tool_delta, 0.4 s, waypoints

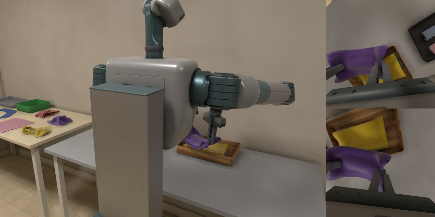R 282 571 1269, -7 99 9, 61 11 -79, 11. L 175 569 1411, 8 99 -10, -60 12 79, 11. Base. Camera 1532, 0 28 96, 100 -1 0

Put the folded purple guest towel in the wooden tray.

R633457522499495461495 L429539513499495461495 B500500500
